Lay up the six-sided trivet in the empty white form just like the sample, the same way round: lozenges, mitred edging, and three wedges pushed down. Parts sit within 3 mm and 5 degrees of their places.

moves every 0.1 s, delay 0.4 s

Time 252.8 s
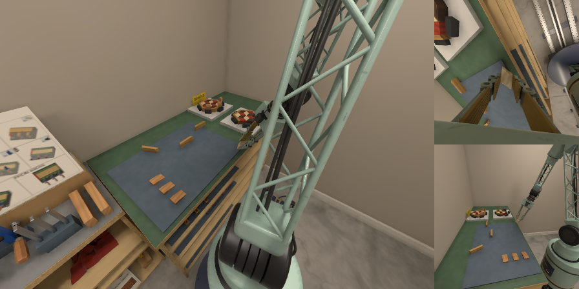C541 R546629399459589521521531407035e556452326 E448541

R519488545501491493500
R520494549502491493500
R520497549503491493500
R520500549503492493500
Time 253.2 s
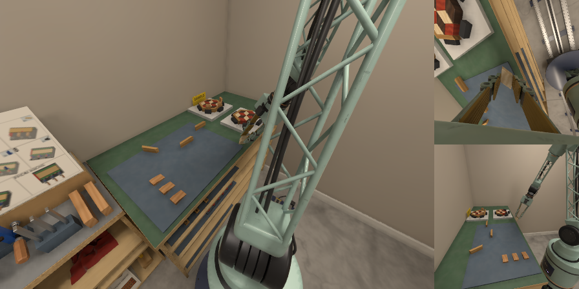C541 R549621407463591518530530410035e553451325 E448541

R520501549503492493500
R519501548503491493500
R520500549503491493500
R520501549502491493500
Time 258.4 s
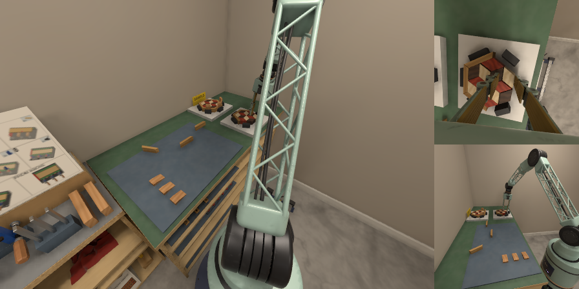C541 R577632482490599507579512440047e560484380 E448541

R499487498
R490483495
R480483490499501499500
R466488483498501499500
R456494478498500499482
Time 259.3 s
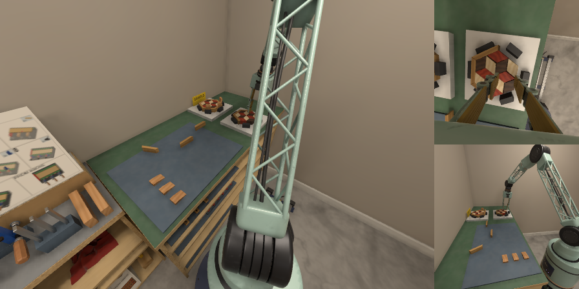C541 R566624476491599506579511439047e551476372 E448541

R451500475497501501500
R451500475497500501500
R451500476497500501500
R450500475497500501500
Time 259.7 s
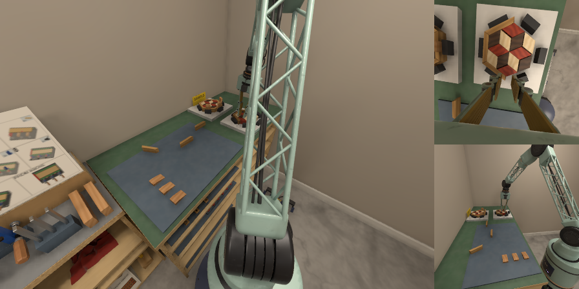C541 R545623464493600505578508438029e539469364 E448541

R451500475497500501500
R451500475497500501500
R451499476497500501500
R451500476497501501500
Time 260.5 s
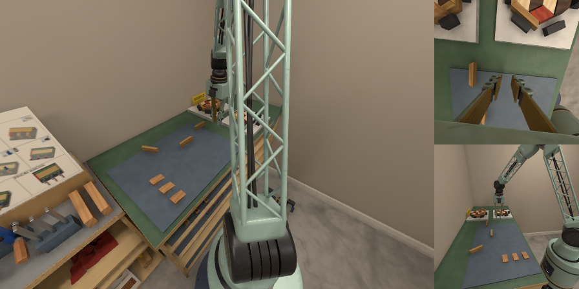C541 R499623441496600500577503436029e518462352 E448541

R455504477
R460506481498501502500
R472507487498501502500
R484508493
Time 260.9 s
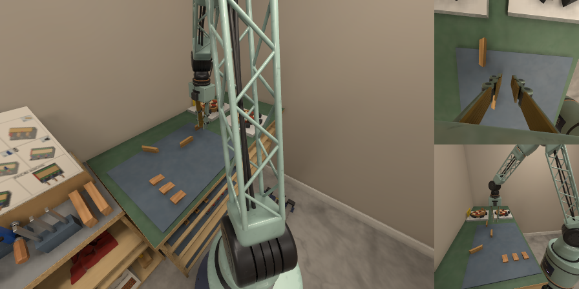C541 R480624431496600497577501436029e508461348 E448541

R494505497498500502500
R499502500
hold
hold
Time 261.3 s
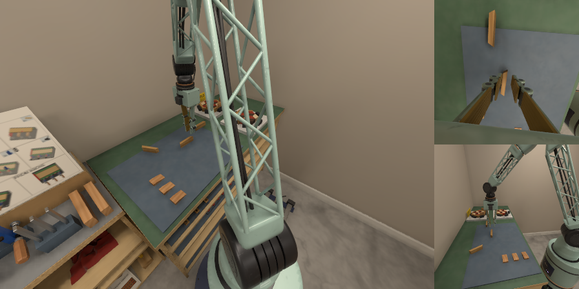C541 R465626423497600496576500436029e501462347 E448541

hold
R500504501
R500509501
R500515501
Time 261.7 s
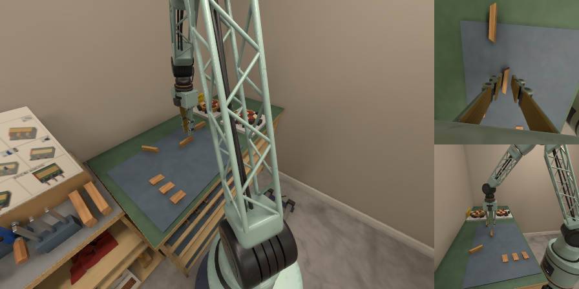C541 R464627423496600495576500436029e501462348 E448541

R500517500
R500516500
R500512500
R500508500
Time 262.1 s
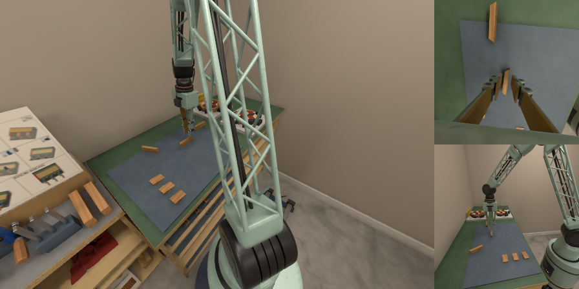C541 R464630423496600494576500436029e500464350 E448541

R500505500
R500502500
hold
hold
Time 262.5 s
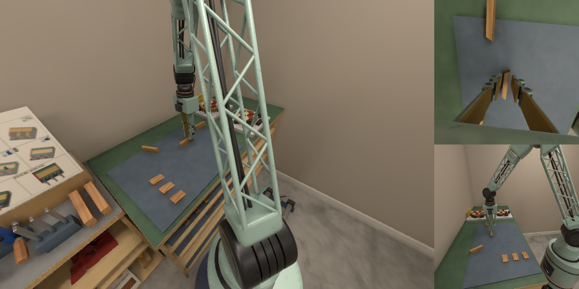C541 R464636423496600494576500435029e499466353 E448541

R500500500500500500481
hold
hold
hold
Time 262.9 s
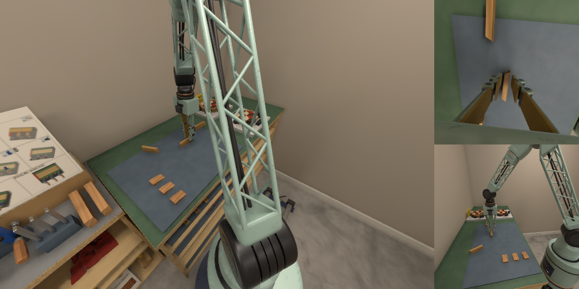C541 R464637423496600494576500435029e499466354 E448541

hold
R500500500500500500495
R500500500500500500504
hold
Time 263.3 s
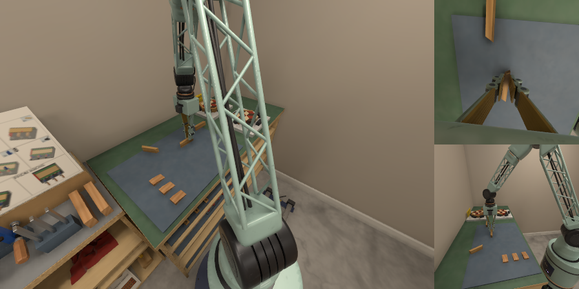C541 R464637423496600494576500435015e499466354 E448541

hold
R500493500
R500485500
R501476500
R503471502500502500500
R516469506500507500500
R531473511499511499500
R543481516499513499500
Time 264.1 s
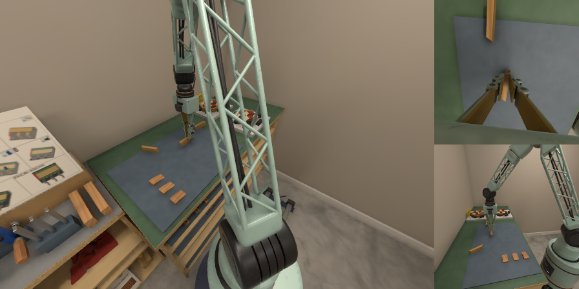C541 R464633423495600495576500435015e500464350 E448541

R549490519500514498500
R552496520500514497500
R552499519500514497500
R553500520500514496500
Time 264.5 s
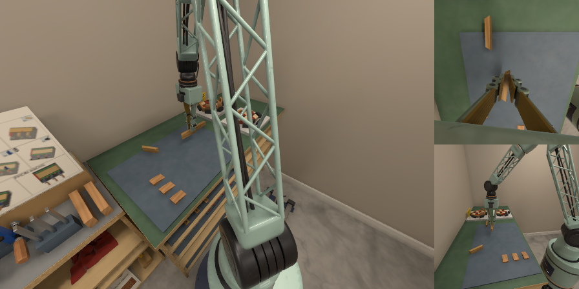C541 R474620427495600496568500427015e509460345 E448541

R553500520501514496500
R552501520501514496500
R553501520501515497500
R553501520501515497500
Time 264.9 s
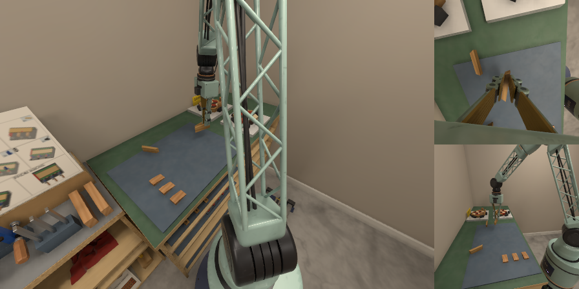C541 R496618435495600496550499414015e519460349 E448541

R553501520501514497500
R552501520501514497500
R553502520501514497500
R553502520502514497500
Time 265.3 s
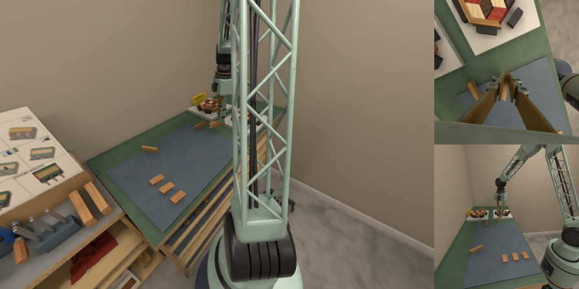C541 R522618445496600497527498404015e529463354 E448541

R552502519502514496500
R548503518501513497500
R543505517501512497500
R531506512501509497500
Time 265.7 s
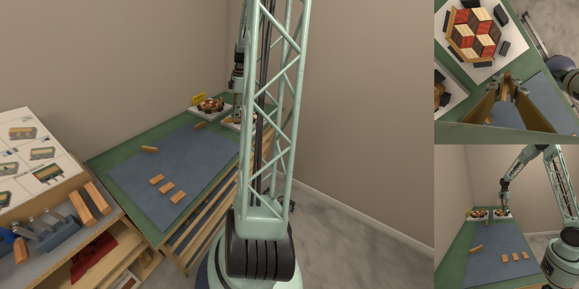C541 R542618453497600498509498400015e539466360 E448541

R518507507501505498500
R508504503502502498500
hold
hold
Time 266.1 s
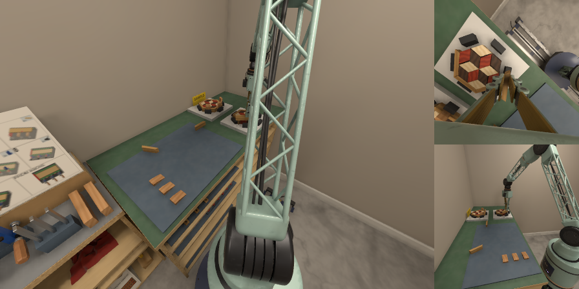C541 R562620461498600499490498401015e547470365 E448541

hold
hold
R500502501499501500500
R500506503
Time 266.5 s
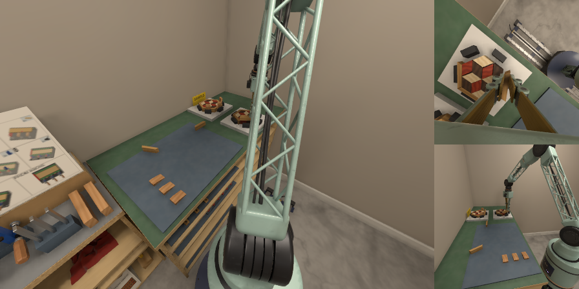C541 R565621462500600500487500401015e548470365 E448541

R500512503
R500516502
R500517502
R500514502
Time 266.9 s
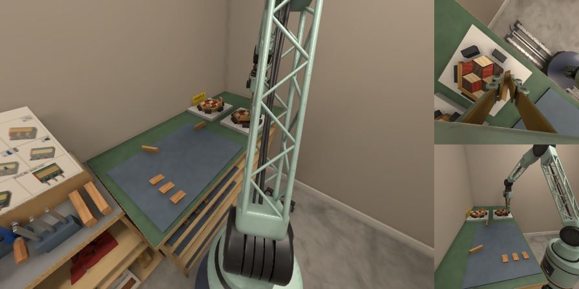C541 R565622462500600500486500401015e548471367 E448541

R500510502
R500507501
R500504500
R500503500
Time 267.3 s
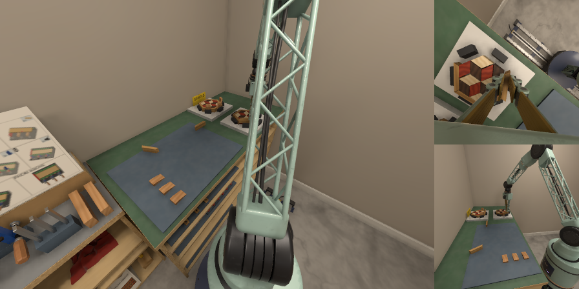C541 R565628463500600499486499401015e549474371 E448541

hold
hold
hold
hold
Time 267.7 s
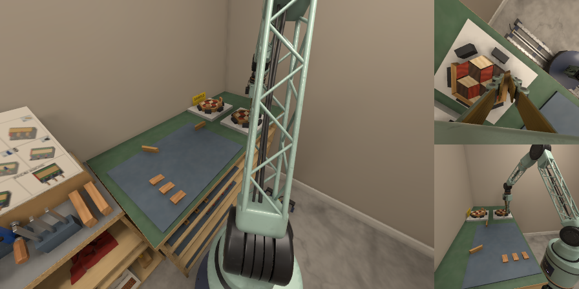C541 R565631464500600500486500401015e549475372 E448541

R500500500500500500510
R500500500500500500509
hold
hold
hold
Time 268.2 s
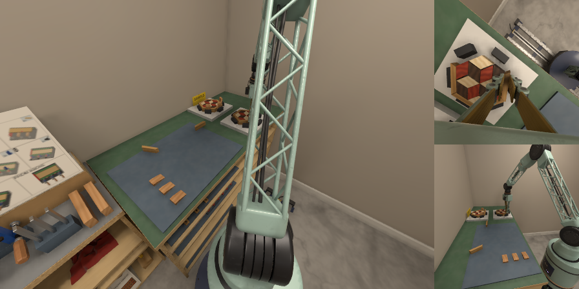C541 R565631464500600500486500401016e549475372 E448541

hold
R500494500
R499488500
R493483499500497500500
R483483498500494500500
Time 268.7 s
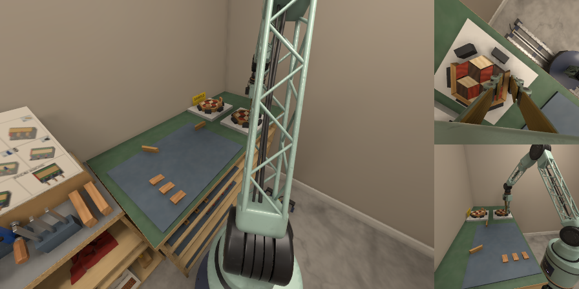C541 R565631464500600500486500401024e549475372 E448541

R468487498500490499500
R456493497500486499500
R450499496500484499500
R450499496501484500505
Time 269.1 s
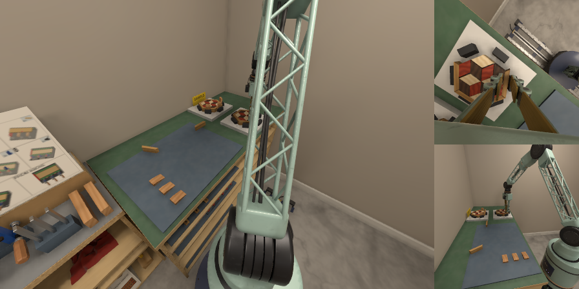C541 R563626464500600500489500401024e546472368 E448541

R449499497501484500500
R449500496500484500500
R449500496500484500500
R450500496500484501500
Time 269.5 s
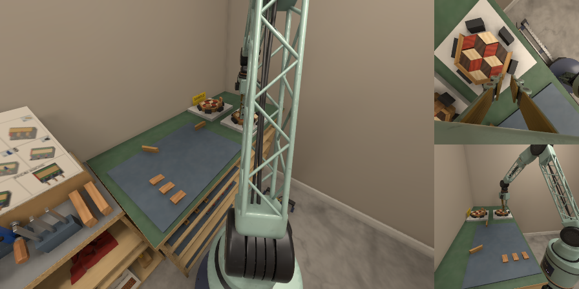C541 R544623462502600501511501401024e535469365 E448541

R450500496500485501500
R450501496500485501500
R449501496500484500500
R450501496500484500500
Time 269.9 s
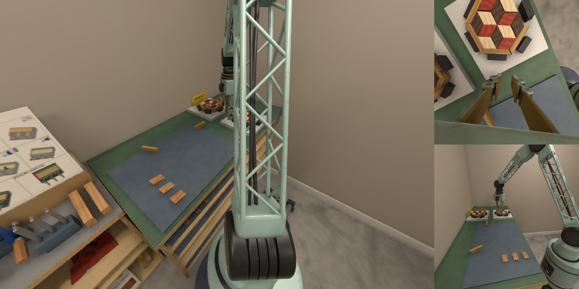C541 R518623460504600503538501407029e524468363 E448541

R449502496500484500500
R451502496500485501500
R455504497500486501500
R462507498500488501500
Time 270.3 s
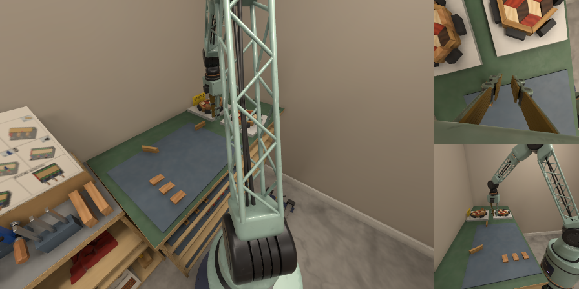C541 R499623458505600504556500417029e512469362 E448541

R474508498500491501500
R486507499500495501500
R496504499
R499502500500499502500
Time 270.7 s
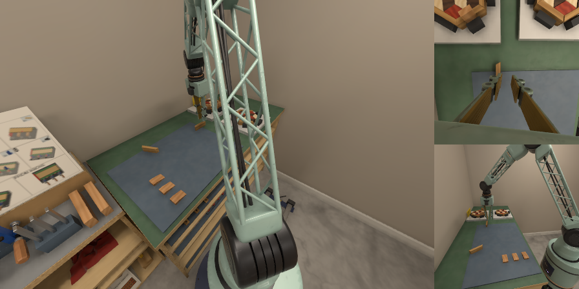C541 R476625456506600505575499434029e502471362 E448541

hold
hold
hold
hold
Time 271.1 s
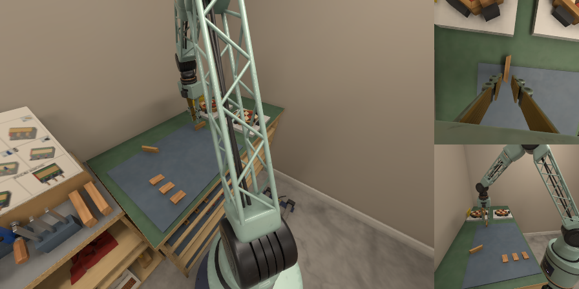C541 R472627456505600505578499438029e500472363 E448541

R499504500
R499509500501501499500
R499515501
R499517500500500500500
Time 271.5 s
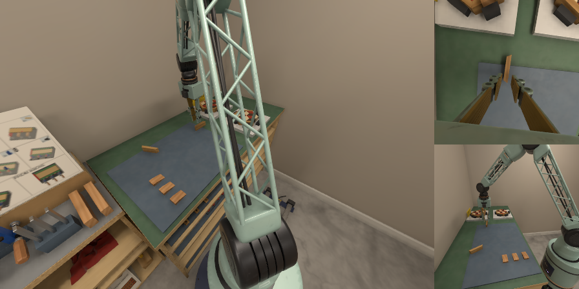C541 R472627456504600505578500438029e500471363 E448541

R500516500
R500512500
R500508500
R500505500
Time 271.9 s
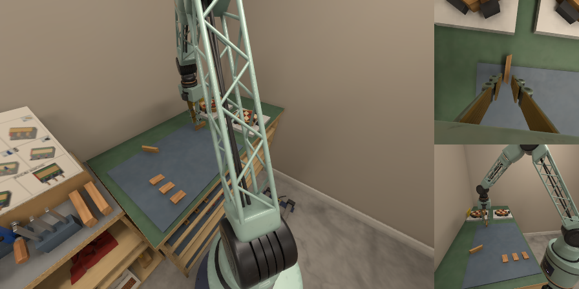C541 R472633456505600505578500437029e499474365 E448541

hold
hold
R500500500500500500481
hold
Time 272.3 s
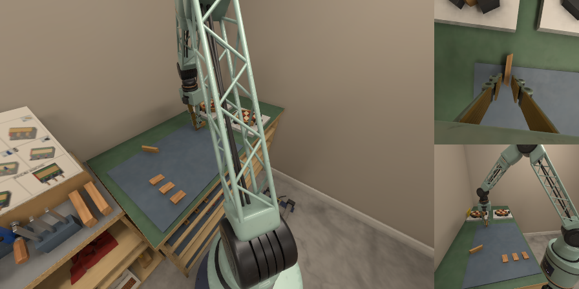C541 R472637456505600505578500437029e498475368 E448541

hold
hold
hold
hold
R500500500500500500495
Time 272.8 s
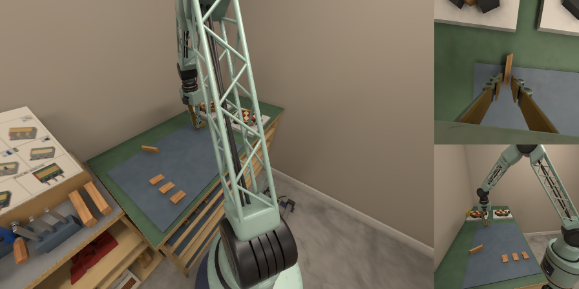C541 R472637456505600506578500437016e498475368 E448541

R500500500500500500504
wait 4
R500494500
R500486500
R500477500
R503472501500498500500
R515470504499494500500
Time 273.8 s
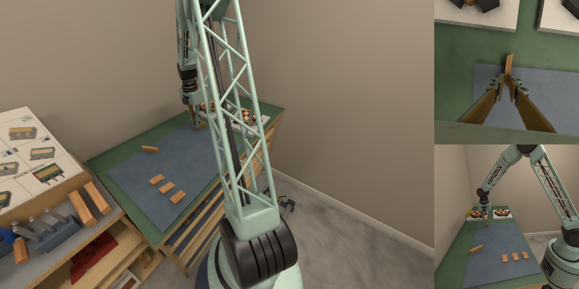C541 R472637456505600505578500437015e498475367 E448541

R529472508498490500500
R542481511498488500500
R550488513498487500500
R552495514499487499500
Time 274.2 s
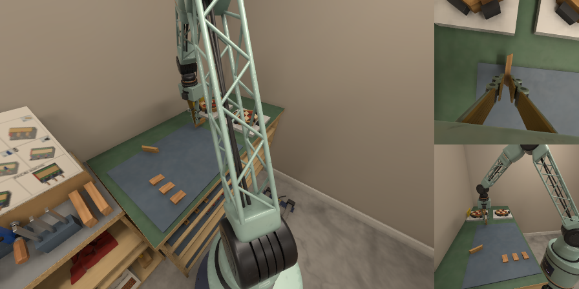C541 R473626457505600506580500440015e502470362 E448541

R552498514499486498500
R552500514499486498500
R553501514499487498500
R553500514500487499500
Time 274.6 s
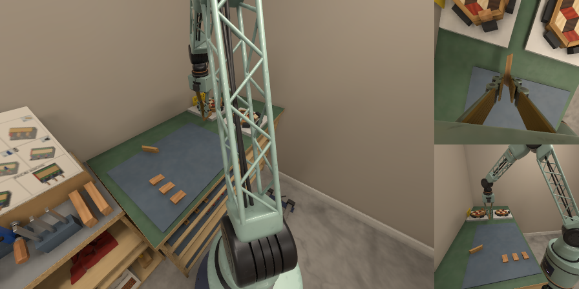C541 R492618462502600504590500456015e513469362 E448541

R553500514500487499500
R552500514500487498500
R552501514500487498500
R552500514500487498500
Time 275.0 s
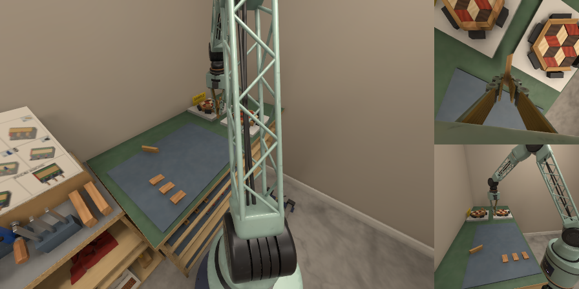C541 R515618468501600503597499476015e525471367 E448541

R553500514500486499500
R552501514499486499500
R552501514499487499500
R551501514500487499500
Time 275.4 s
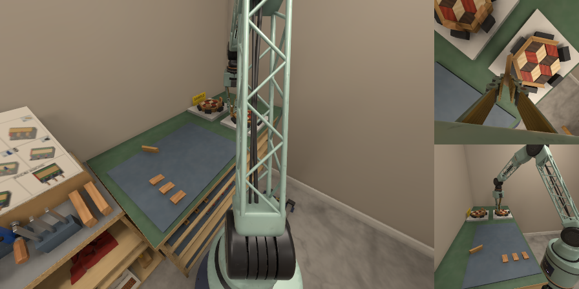C541 R538618474501600502600499497015e536474372 E448541

R551502514501487499500
R548503513500488499500
R542504511500489499500
R530505508501492498500
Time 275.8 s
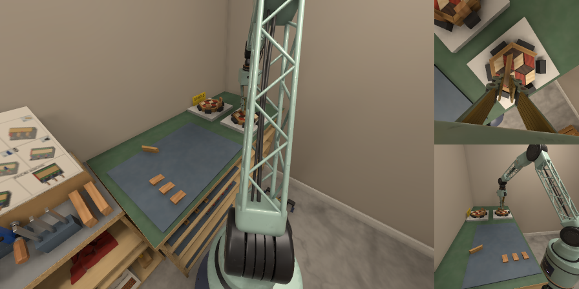C541 R561618481500600500598500518015e548480378 E448541

R517505505501496498500
R506503502
R501501501
hold
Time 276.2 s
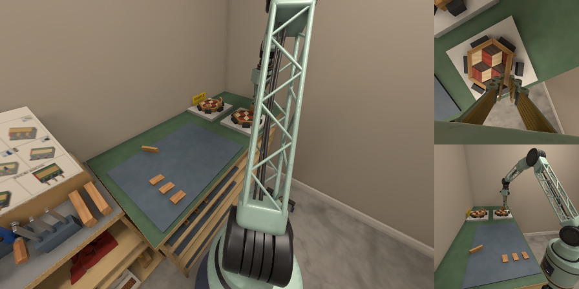C541 R582620486498600499593502537015e558486383 E448541

hold
hold
R501503499500499501500
R501507500
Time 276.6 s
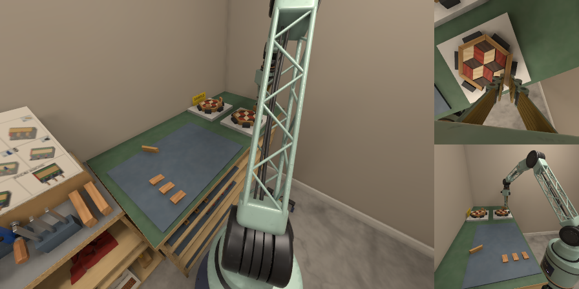C541 R584621487500600500593500537015e558486383 E448541

R500513500
R499516499
R498517499
R498515499
